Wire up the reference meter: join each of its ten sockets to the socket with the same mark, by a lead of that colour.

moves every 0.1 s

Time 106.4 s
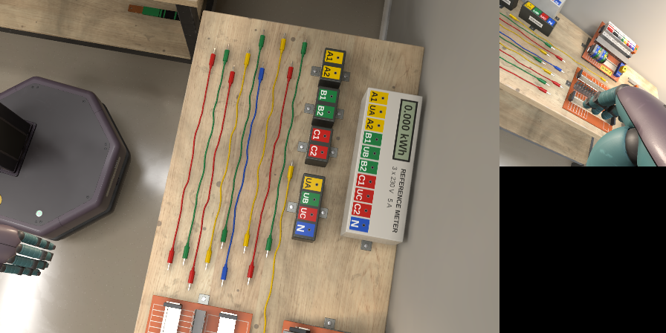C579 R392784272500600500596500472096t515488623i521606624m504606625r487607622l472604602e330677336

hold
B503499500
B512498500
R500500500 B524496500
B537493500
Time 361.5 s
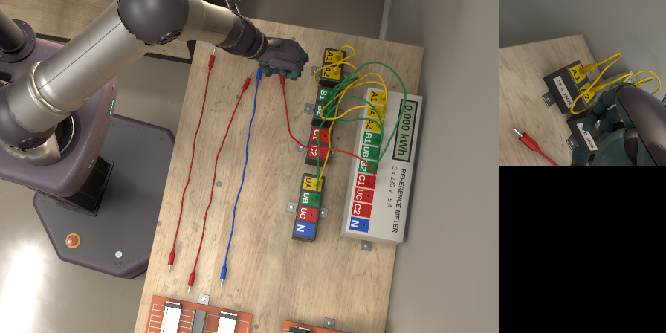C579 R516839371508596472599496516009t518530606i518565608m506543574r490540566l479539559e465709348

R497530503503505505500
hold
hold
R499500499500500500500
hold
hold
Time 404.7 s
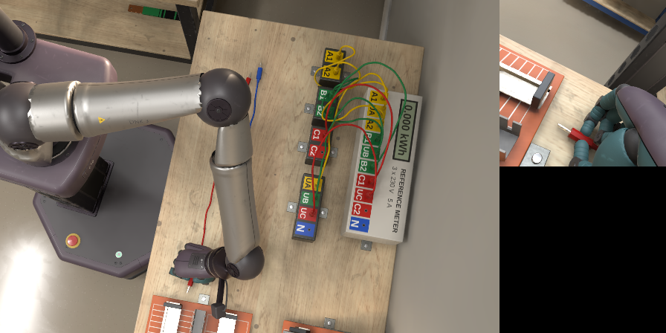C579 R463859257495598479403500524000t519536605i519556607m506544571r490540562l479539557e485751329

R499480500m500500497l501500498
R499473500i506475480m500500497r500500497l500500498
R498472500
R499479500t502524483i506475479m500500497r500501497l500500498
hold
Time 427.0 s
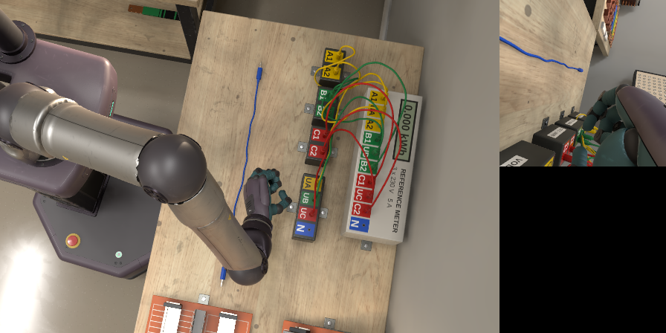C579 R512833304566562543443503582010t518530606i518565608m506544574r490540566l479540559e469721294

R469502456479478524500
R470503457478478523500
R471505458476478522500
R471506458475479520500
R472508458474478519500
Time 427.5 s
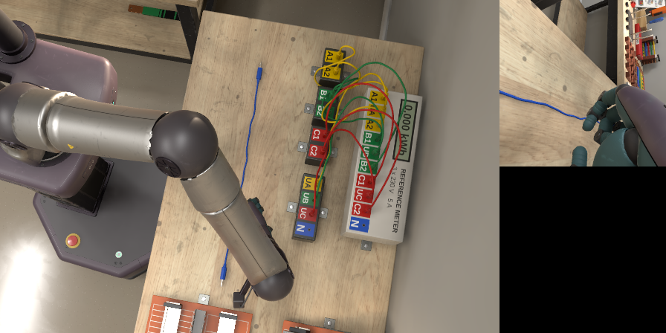C579 R498836287528590534420502560010t518530606i518565608m506544574r490540566l478539560e474723303

R472509459473478517500e516518537
R473512459472478515500e519527550
R474513460471478513500e521538562
R475517461471479511500e519548566
R477519464473480509500e515554562
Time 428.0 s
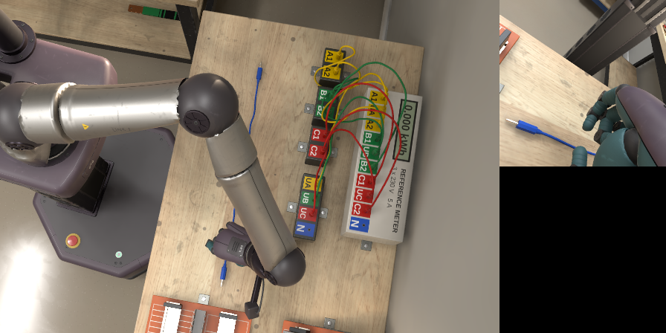C579 R486841269502600502406501534010t518530606i518565608m506544574r490540566l478539560e481733322

R482521471478483506500e509547548
R487521479484488504500
R492515488490493502500
hold
hold
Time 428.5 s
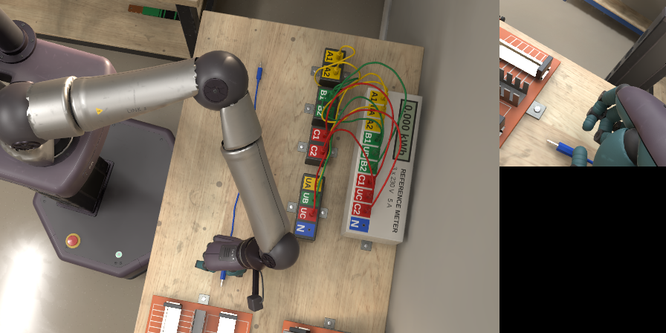C579 R480848260497598481402500518010t518530606i518565608m506544574r490540566l478539560e484747335

hold
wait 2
R499500499
R499501499
hold
hold
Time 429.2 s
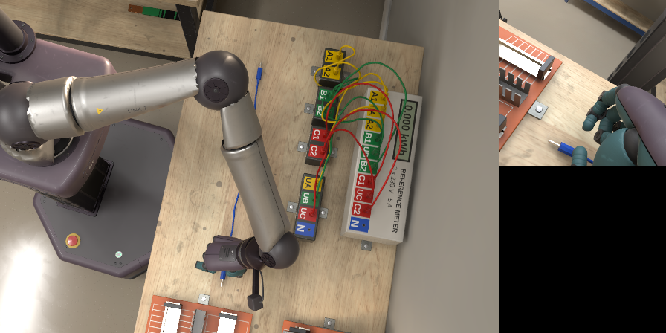C579 R480849260497598480402500518010t518530606i518565608m506544574r490540566l478539560e484747335

hold
R499504500
R500509500500499500500
R500518501
R501525501
R500526501500499500500
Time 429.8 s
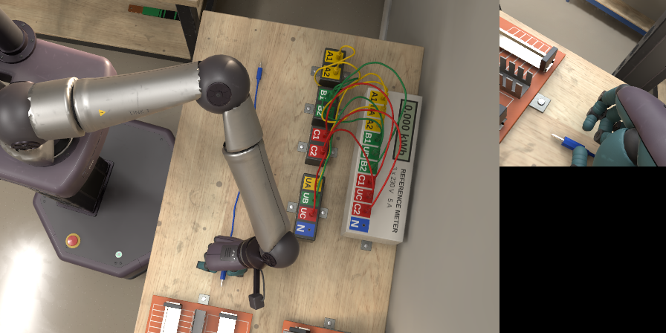C579 R481854260497598480401500517010t518530606i518565608m506544574r490540566l478539560e485751334

R500522500
R499513500
hold
R499501500500500500500
Rt500505500i500495500
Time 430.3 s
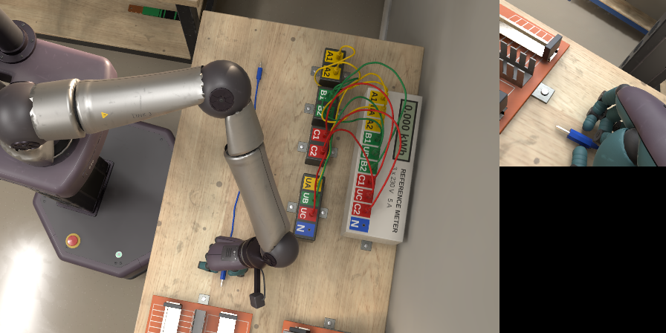C579 R481859260497598480401500516010t518530606i518565608m506544574r490540566l478539560e485755334

hold
Ri500495500
Ri501495500
Ri501495500
Rt500501500i501495500
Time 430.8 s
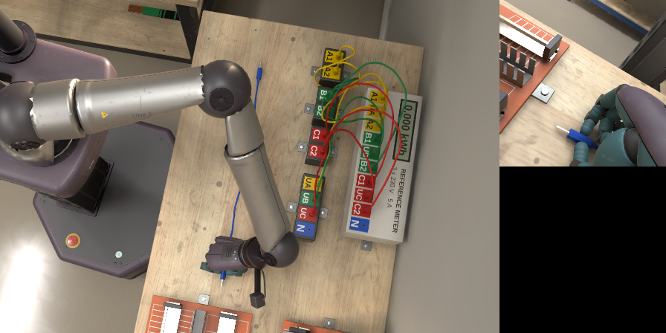C579 R481859260497598480401500516002t518534606i519558608m506544574r490540566l478539560e485755334

Rt500502498i500496497
Rt502513492i503487491m500500498r500500497l501501498
Rt503523485i504480484m500500497
Rt504525483i506478482m500500497r500500497l501501497
R498498499t503525483i506476481m500500497r500500497
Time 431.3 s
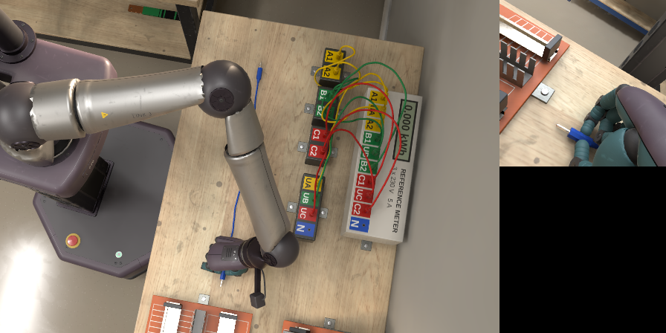C579 R481859260497598480401500516000t518536605i519556607m506544571r490540563l479540557e485755334

R498490499t503525483m500500497r500500497l500500498
R499481499m500500497r500500497l500500498
R499473500m500500497r500500497l500500498
R499471500
R499479500i506475480m500500497r500501497l500501498
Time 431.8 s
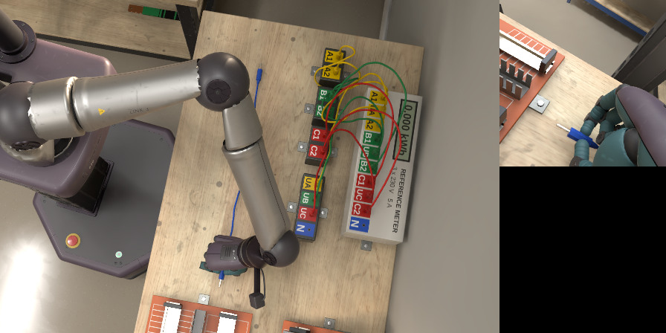C579 R481851260497598480401500516000t518537606i519556608m506544567r490540559l479540554e484750335

R499488500
Rm500500497l500501498
hold
Rt503524482m500501498r499501499l500501498
hold
R500494499500501499500
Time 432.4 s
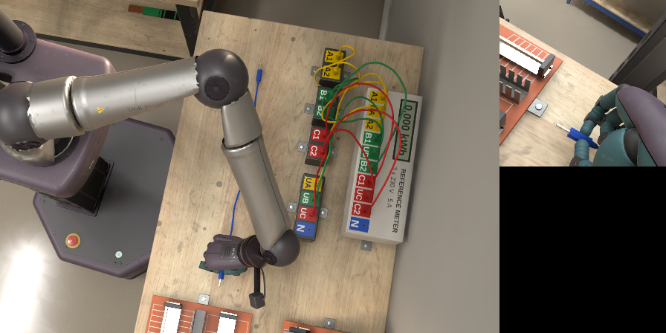C579 R481849260497598480401500516000t518537606i519556608m506544563r490541557l478542551e484748336

R502483500502504496500r500502499
R509467502504508491500
R519452505508513484500
R532444510512516479500
R544443514516519475500
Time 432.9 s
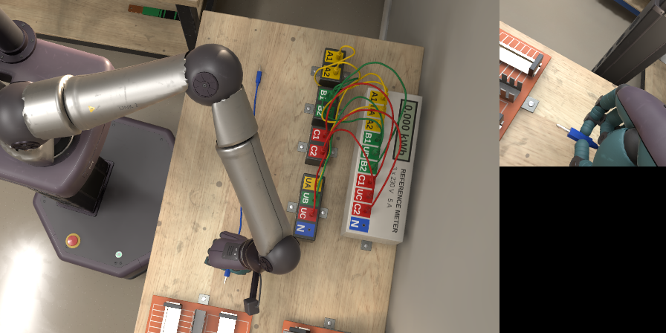C579 R487836262509599486405513528000t518537606i519556608m506545563r490543556l478542551e481734333

R555448517520521473500
R562454519523522471500
R567460521527523470500
R569466522530522470500
R569473522532521470500
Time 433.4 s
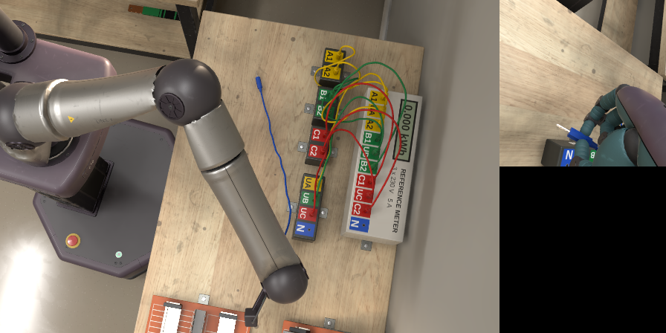C579 R513818271546588507429532562000t518537606i519556608m506545563r490543556l478542551e474718318

R569478521534519471500
R568484521535517470500
R567490521536514470500
R565498521536512469500
R563506520535509469500
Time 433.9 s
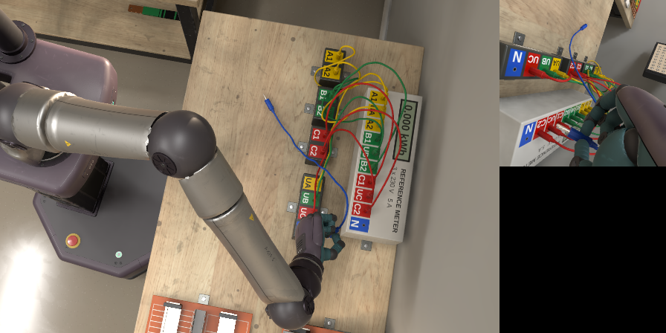C579 R543810280581553527458519589000t518537606i519556608m506545563r490543556l478542551e473723300

R552513517529507473500
R537520512521504479500
R521519507512502487500
R509514504506501493500
hold
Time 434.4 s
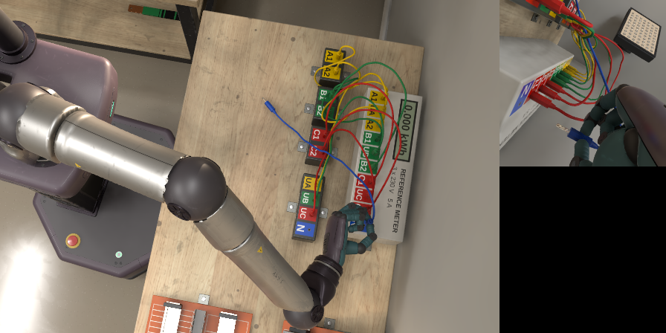C579 R559815284592521532466504594000t518537606i519556608m506545563r490543556l478542551e475741288

hold
hold
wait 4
R499500501
hold
hold
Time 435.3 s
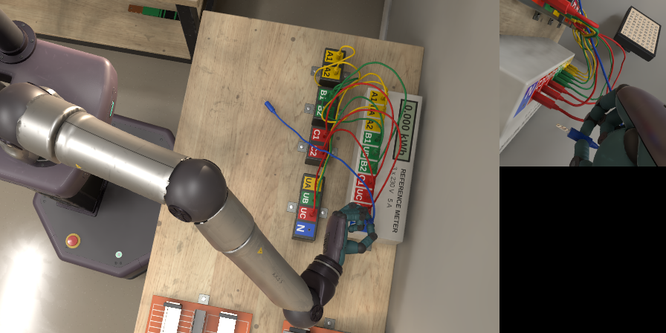C579 R559815284593520532467503594000t518537606i519556608m506545563r490543556l478542551e475742288

R499503501
R499508500
R498517500
R498523500
R498524501
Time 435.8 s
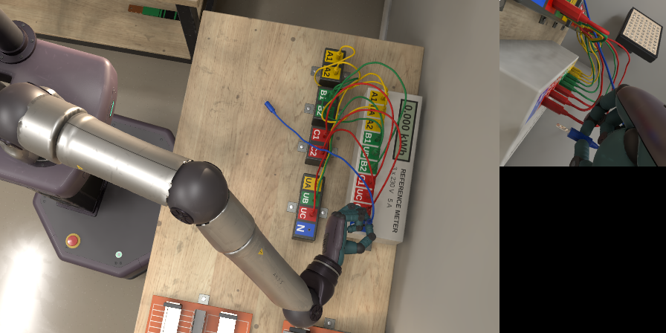C579 R559820285593520532467503594000t518537606i519556608m506545563r490543556l478542551e476745287

R499520501
R499515501
R499510500
R499506500
Ri506475479
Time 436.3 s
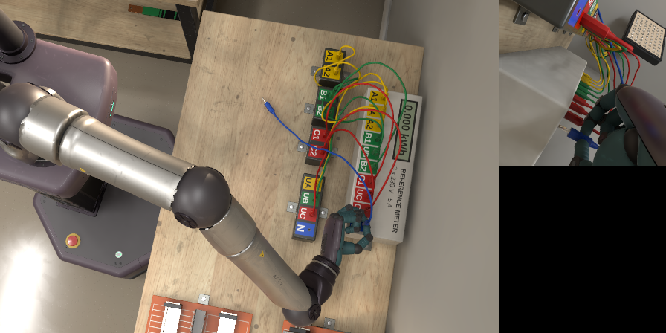C579 R559827285593519532467503594000t518537606i519556608m506545563r490543556l478542551e477751287

hold
hold
hold
R499502500
R499504500
R498507500
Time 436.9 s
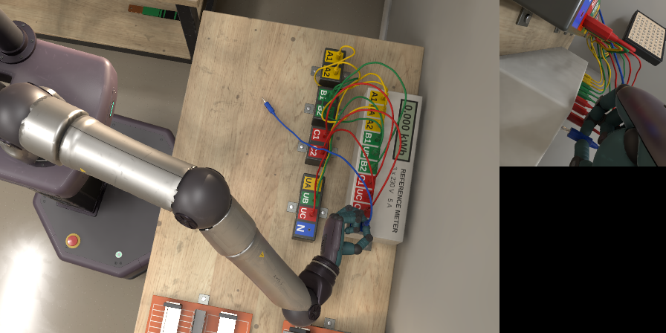C579 R559827285593520532467503594000t518537606i519556608m506545563r490543556l478542551e477751286

R498509501
R498511500
R498512500
R498512500
R498513501500500500500
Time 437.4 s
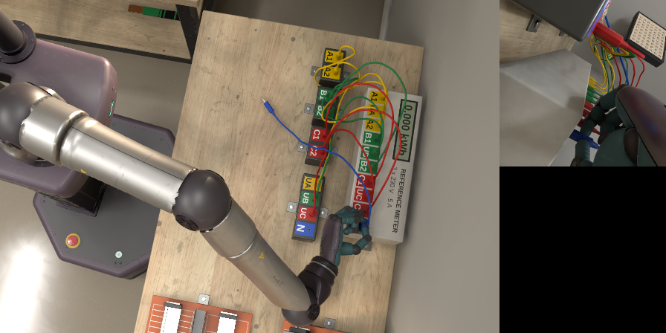C579 R559830285593519532467503594000t517537606i519557608m506545563r490543556l478542551e477754286

R498511501
R498510501
R498504500
R499499500
R499497500
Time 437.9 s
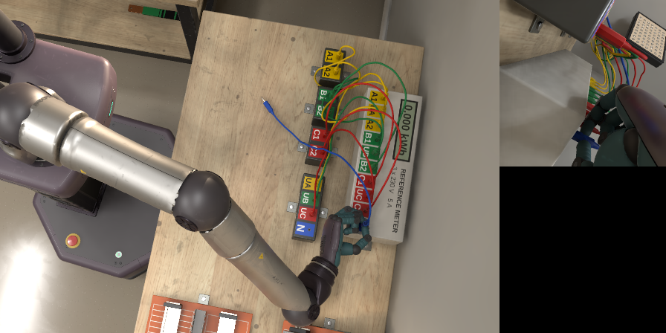C579 R559831285593519532467503594000t516537605i519557608m506545563r490543556l478542551e477755286

hold
hold
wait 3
R499498500
R499497500
hold
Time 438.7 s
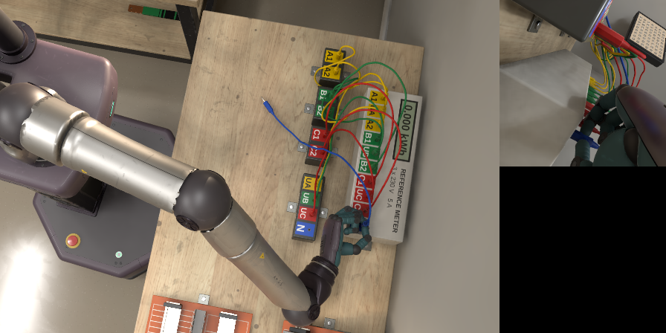C579 R559830285593519532467503594000t518537606i519557608m506545563r490543556l478542551e477754286

hold
hold
hold
R498501500
R498503500
R498504500
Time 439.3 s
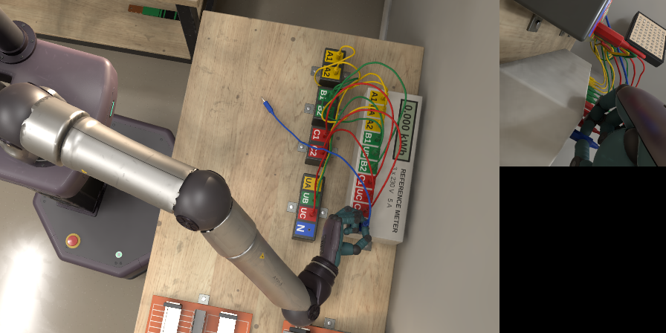C579 R559830285593519532467503594000t518537606i519556608m506545563r490543556l478542551e477754286

hold
R499501500
R499499500t502519487i504480485
Rt501507496i502492496
R498498500t500499500i500501500
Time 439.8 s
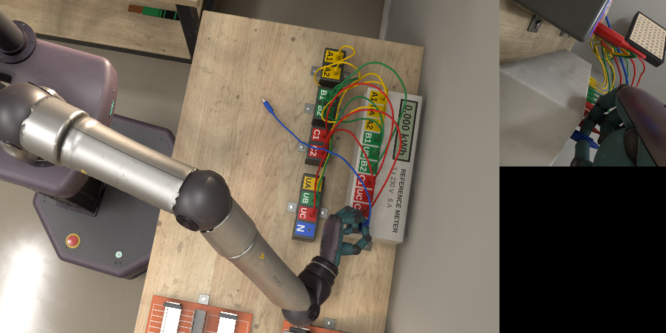C579 R559830285593519532467503594000t518537606i519557608m506545563r490543556l478542551e477754286

R497499499t500497500i499503500
R497498499501501500500t500495500i499505500
R495492499505506501500t500492500i499508499m500499505r500498504l500498504
R491484500511513502500t500495500i499506499m500499506r500499503l500499503
R485472501518522504500t500498501i499503500m500500506r500498507l501498506
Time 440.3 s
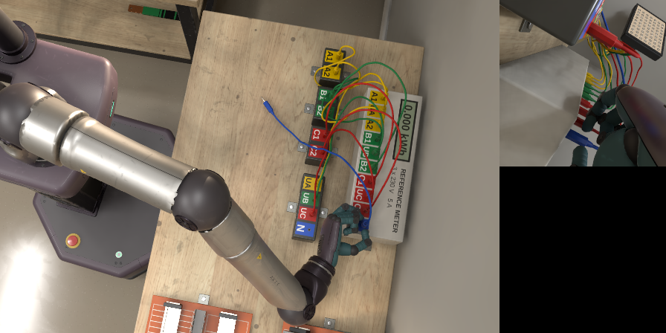C579 R558829284594519529470500595009t518530606i518564608m506544565r490542558l478541553e476751286

R479464505524528507500m500500506r500499504l501500503
R473457512527532510500i500499500m500500505r500500504l500500503
R468456521529534513500m500499504r500500502l500500502
R462458533528534516500m500500502r500500502
R457462545527533519500
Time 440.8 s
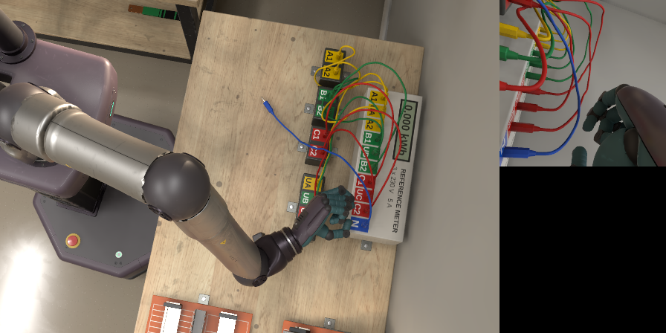C579 R548813288596528493518463591010t518529607i518565608m506543573r490541564l478540558e469725288

R454470556523529522500m500500501r500500502l500500501
R452480564519525525500r500499501
R452491569514519526500r500499501
R454500571511514527500l501499501
R457510571508510527500
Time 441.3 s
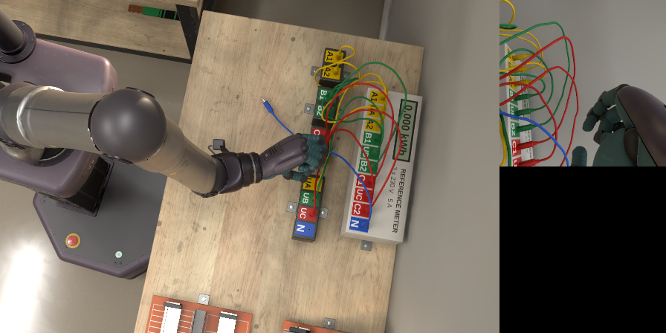C579 R530806313575561474560455566009t518530607i518565608m506543574r490540566l478540559e456699305

R460518570506507527500
R462527568504504527500
R465535565504502528500
R470545559504501528500
R474554553503502527500
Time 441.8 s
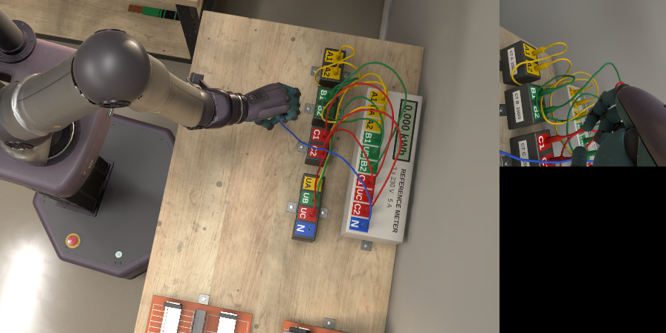C579 R515818341544586475578477558009t518530607i518565608m506543574r490540566l479539560e454694321

R480562543503502525500
R484566533502502522500
R490560520502502516500
R494548510501502511500
R497529503
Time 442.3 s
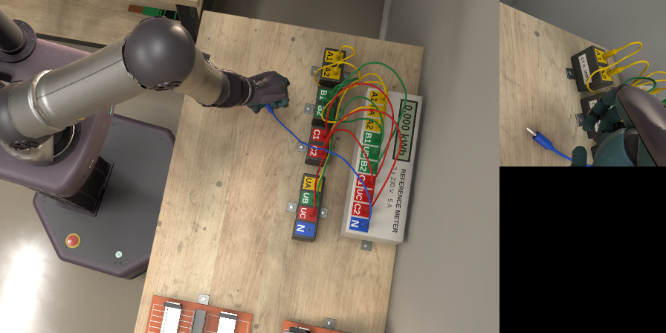C579 R508844355517596478583498556009t518530607i518565608m506543574r490540566l479539560e467708331

R498514501
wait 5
R499500499
hold
hold
hold
